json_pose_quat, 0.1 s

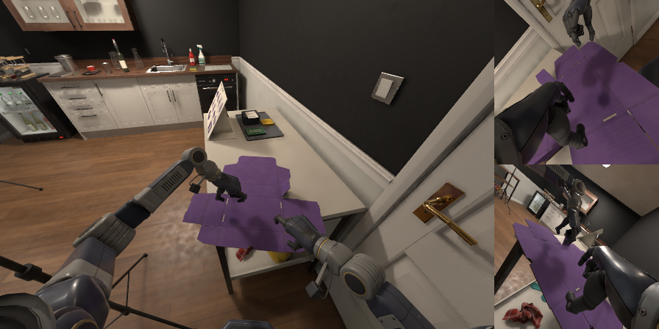R 398 -100 59, 41 32 -85, 66 54 52, 39, tips 15 9 115, 15 84 116, 6 44 74, -10 40 66, -22 39 59. L 523 88 48, 0 -1 -100, 4 100 -1, 32, tips 15 -14 108, 16 -79 109, 6 -43 74, -10 -40 66, -21 -39 59. Base. Head 3 40. Camera 117 4 591, 76 4 -65, 5 -100 0
{"right": {"position": [0.398, -0.100, 0.059], "rotation": [0.120, 0.414, 0.869, 0.243], "gripper": 0.039, "thumb": [0.015, 0.009, 0.115], "index": [0.015, 0.084, 0.116], "middle": [0.006, 0.044, 0.074], "ring": [-0.010, 0.040, 0.066], "little": [-0.022, 0.039, 0.059]}, "left": {"position": [0.523, 0.088, 0.048], "rotation": [0.001, 0.019, 1.000, -0.003], "gripper": 0.032, "thumb": [0.015, -0.014, 0.108], "index": [0.016, -0.079, 0.109], "middle": [0.006, -0.043, 0.074], "ring": [-0.010, -0.040, 0.066], "little": [-0.021, -0.039, 0.059]}, "base": [0.000, 0.000, 0.000], "head": [0.050, 0.701]}

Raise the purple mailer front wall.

{"right": {"position": [0.381, -0.093, 0.055], "rotation": [0.124, 0.417, 0.864, 0.255], "gripper": 0.040, "index": [0.015, 0.085, 0.116], "middle": [0.006, 0.044, 0.075], "little": [-0.021, 0.039, 0.058]}, "left": {"position": [0.522, 0.073, 0.036], "rotation": [0.001, 0.020, 1.000, -0.003], "middle": [0.006, -0.043, 0.073], "ring": [-0.010, -0.040, 0.065]}, "head": [0.049, 0.701]}
